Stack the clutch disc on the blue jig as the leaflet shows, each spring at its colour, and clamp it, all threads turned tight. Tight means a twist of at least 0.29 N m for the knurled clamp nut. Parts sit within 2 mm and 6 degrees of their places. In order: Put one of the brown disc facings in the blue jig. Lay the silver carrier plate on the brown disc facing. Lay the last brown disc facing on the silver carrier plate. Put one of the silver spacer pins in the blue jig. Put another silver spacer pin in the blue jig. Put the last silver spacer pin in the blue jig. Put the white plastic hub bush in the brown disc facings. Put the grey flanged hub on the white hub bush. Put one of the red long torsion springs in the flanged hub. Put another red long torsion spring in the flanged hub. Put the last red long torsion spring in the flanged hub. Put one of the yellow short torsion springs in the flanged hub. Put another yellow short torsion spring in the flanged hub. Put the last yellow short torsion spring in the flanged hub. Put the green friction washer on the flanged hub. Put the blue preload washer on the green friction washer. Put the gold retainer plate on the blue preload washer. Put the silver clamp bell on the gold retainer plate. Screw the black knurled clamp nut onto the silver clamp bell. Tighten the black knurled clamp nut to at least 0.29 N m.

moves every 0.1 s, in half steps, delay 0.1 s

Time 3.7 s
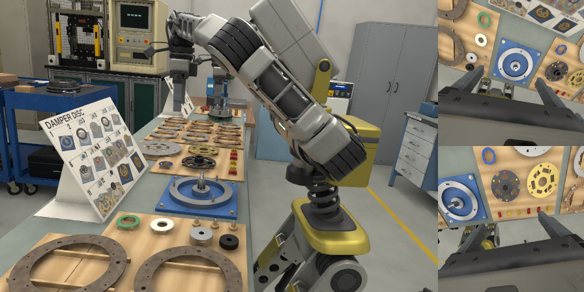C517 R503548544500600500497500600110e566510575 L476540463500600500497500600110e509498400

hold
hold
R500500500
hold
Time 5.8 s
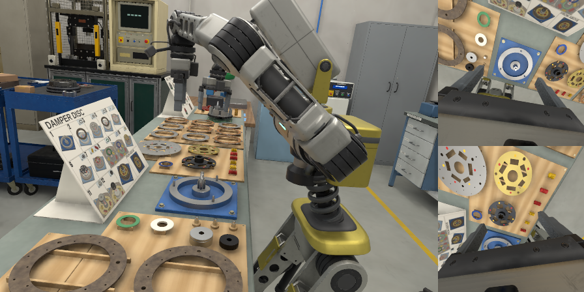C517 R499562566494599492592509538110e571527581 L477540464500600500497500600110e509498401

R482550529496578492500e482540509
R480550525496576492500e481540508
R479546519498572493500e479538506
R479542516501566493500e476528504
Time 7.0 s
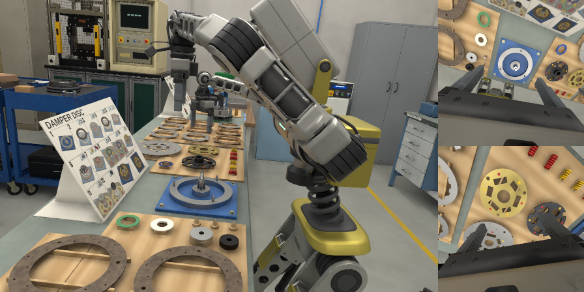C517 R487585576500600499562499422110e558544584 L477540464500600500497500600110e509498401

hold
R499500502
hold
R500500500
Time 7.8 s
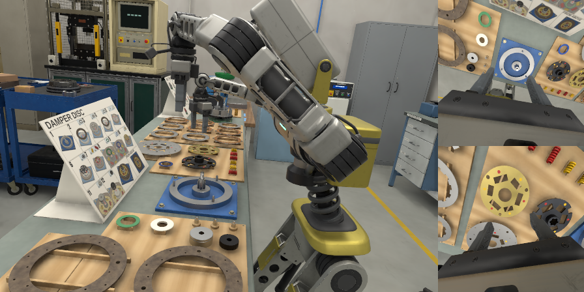C517 R484587576500600500559500420078e555545584 L477542460500600500498500600057e509498398

R409544503 L510560400500508500500e507518394
R404548507 L514564395500508500500e516522392
R402546505 L514566392500506500500e521530396
R401546504 L514566392500506497500e526538399
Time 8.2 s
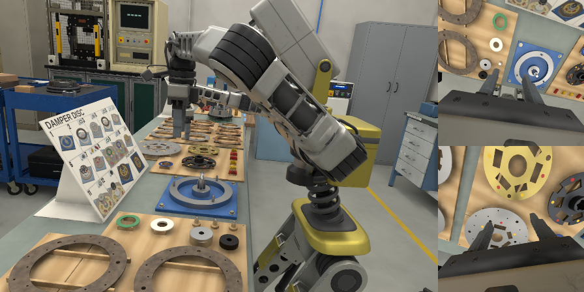C517 R464596578501600500559499420078e538553579 L480556438499600500504500600050e510502376

R401546507 L514564392500508497500e532542405
R412542506 L514564392498508499500e539546405
R429534504 L514564392500506500500e545548413
R453522503 L515566393500506500500
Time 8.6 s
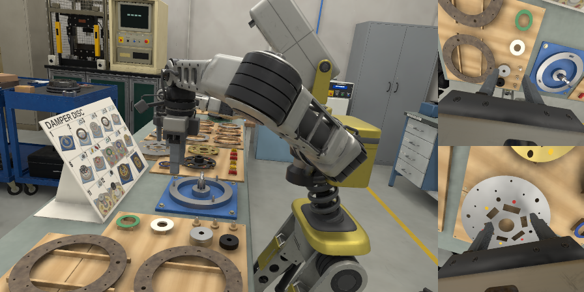C517 R445606578501600499559499420078e517557567 L482570415500600501509499600050e517511354

L515566393498508499500
R496500502 L514564392498508499500
L514564392497506500500
L514564392497506500500e570554449
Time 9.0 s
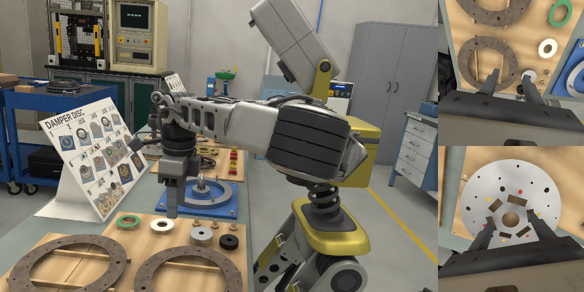C517 R441608579500600500560500420078e510557561 L485584391500600501514499599050e529524337

L512564394500506500500e574550457
L512566394500506500500e572550466
L514566392498508499500e568548473
L512558404497508500500
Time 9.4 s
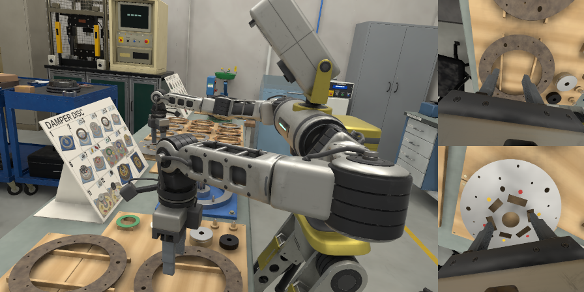C517 R441608579500600500560500420078e511557562 L488599368500600501519499598050e545536328

L509548420499506502500
L506532448500504500500
L503514477
hold
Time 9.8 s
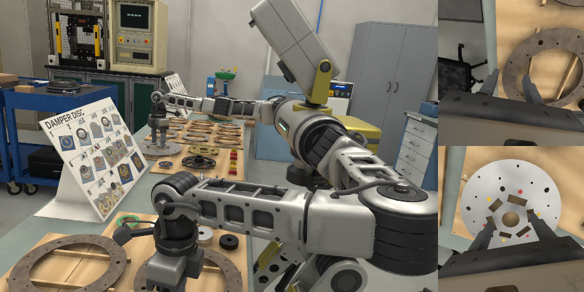C517 R441608579500600500560500420078e511557562 L490608353500600501524499597050e555543325

hold
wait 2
L499498502
hold
hold
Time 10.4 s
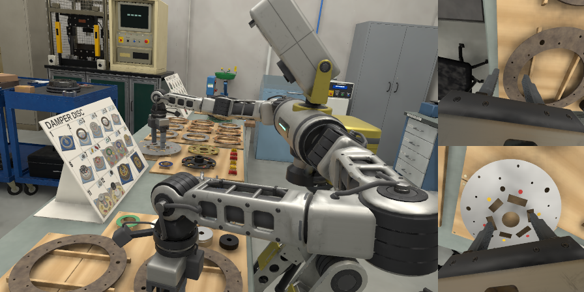C517 R441608579500600500560500420078e511557562 L490608353500600500523500597050e555543325

hold
L499510502
L497518500
L498514499
L500506500
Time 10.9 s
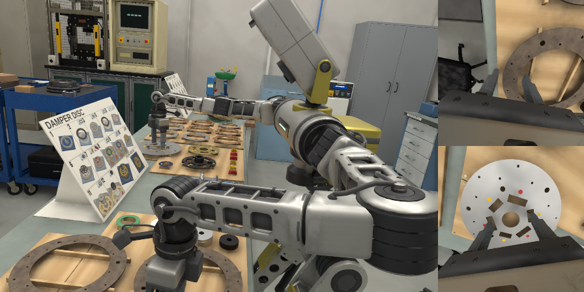C517 R441608579500600500560500420078e511557562 L490610353500600500523500597050e555543325

hold
hold
L500500500499500502474
hold
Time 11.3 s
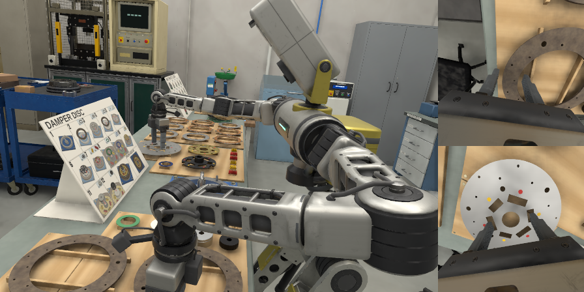C517 R441608579500600500560500420078e511557562 L490610353500600500523500597050e555543325

L500498500500500500500
hold
L500496500
L500484500
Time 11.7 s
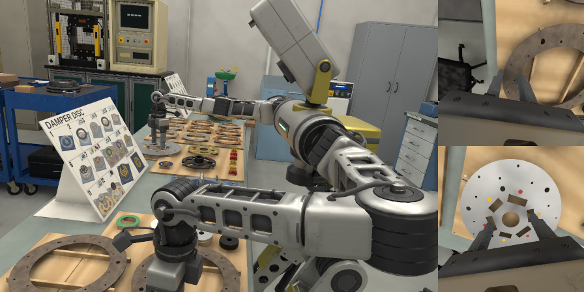C517 R441608579500600500560500420078e511557562 L490610353500600500523500597032e555543325

L499470507
L496468543500506500500
L492470579500510500500
L491476599501512498500
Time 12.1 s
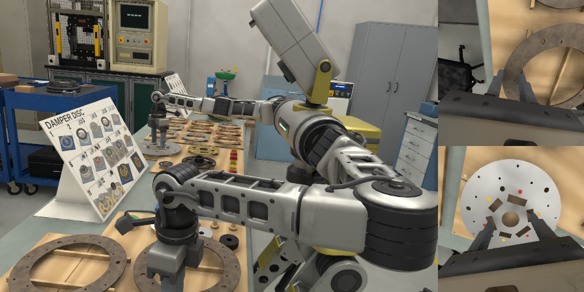C517 R441608579500600500560500420078e511557562 L489605359500600499526501597032e553542325

L492478602503512500500
L492480602503512500500
L492478602501512498500
L492478602500512500500
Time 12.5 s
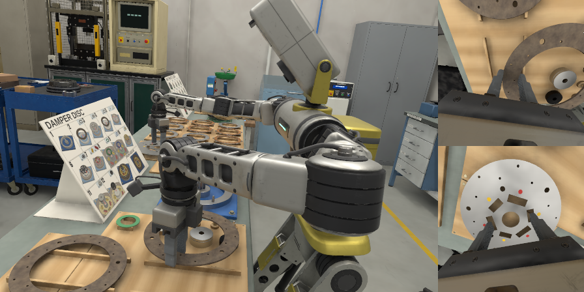C517 R441608579500600500560500420078e511557562 L487600381500600500535500594032e539536330

L492478602502512501500e427466548
L493480600503512500500e429466555
L490478600503510500500e431468562
L490478600503510500500
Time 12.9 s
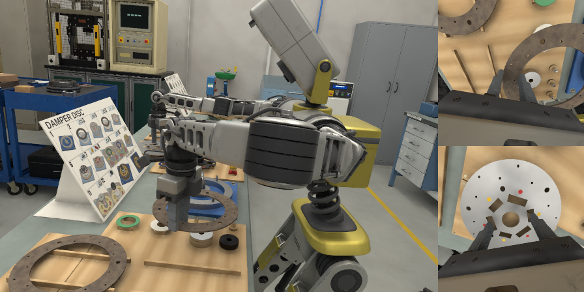C517 R441608579500600500560500420078e511557562 L486595403500600499543500590032e523528340

L492478602502512501500
L492484602500512500500
L492488602500512500500e445482586
L492494602503512500500e452488587
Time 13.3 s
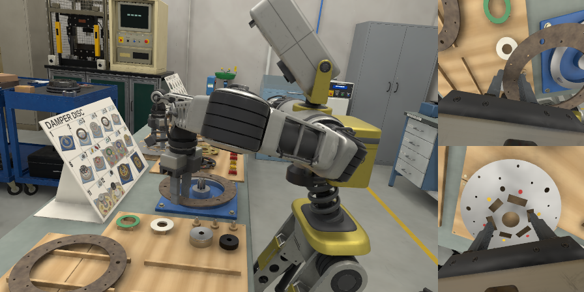C517 R441608579500600500560500420078e511557562 L484591425500600499550501587032e508523357

L492502602503512500500e456498588
L491522596503512500500e460512586
L492540589502512501500e466522586
L493546577502512501500e473526574
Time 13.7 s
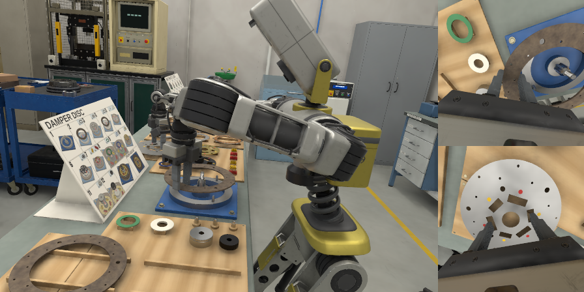C517 R441608579500600500560500420078e511557562 L482594447500600500558500582032e499523376

L495538560502510501500
L496522533
L500508510501502498500
hold
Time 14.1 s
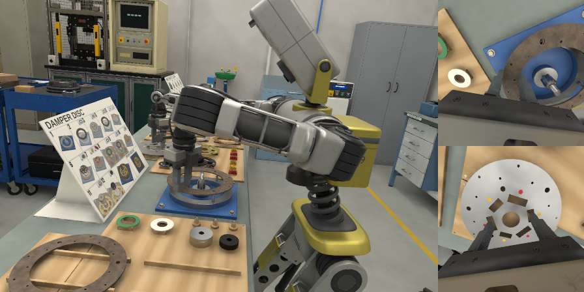C517 R441608579500600500560500420078e511557562 L481601458500600500562500578032e494527389

hold
hold
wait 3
L500500497
hold
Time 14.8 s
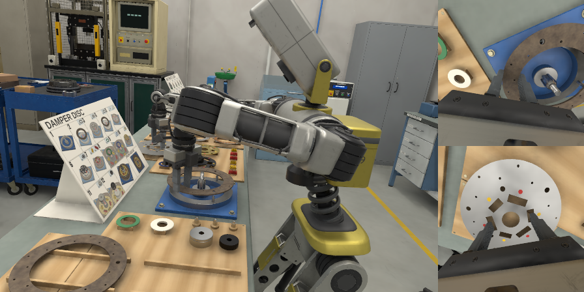C517 R441608579500600500560500420078e511557562 L481601458500600500562500578032e494528389

hold
hold
R500510500 L502502501500506500500
R500520500 L502504501500510500500
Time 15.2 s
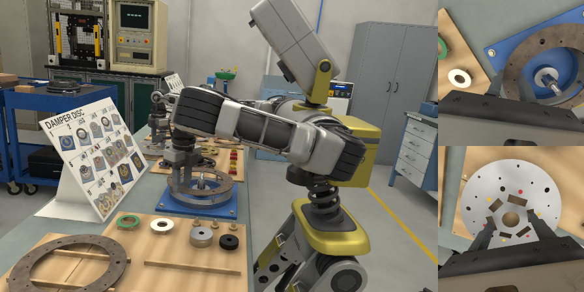C517 R441608579500600500560500420078e511557562 L481601457500600500563500578032e494528389

R500516500 L502506501500508500500
L500508500
R500500500 L500514500
L500522500
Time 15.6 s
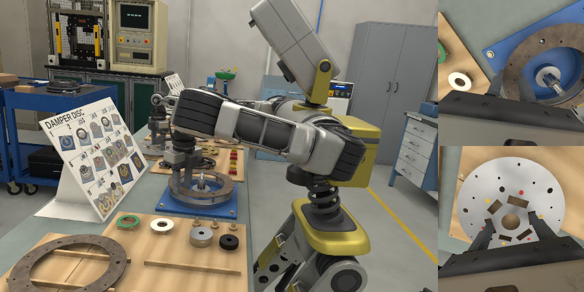C517 R441610579500600500560500420078e511558561 L481603457500600499566500575032e494529389

L500526500
L500524500
L502514501
hold
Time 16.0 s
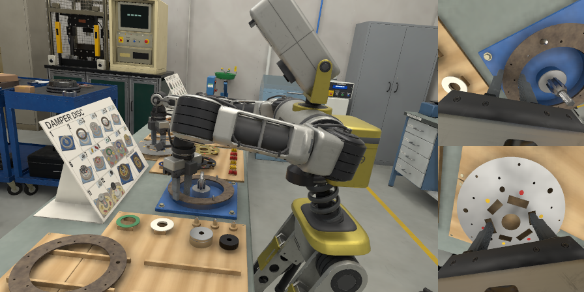C517 R441610579500600500560500420078e511558561 L481608458500600499566500575032e493531390

hold
hold
R500500500500500500486 L500502500500500500511
hold
hold
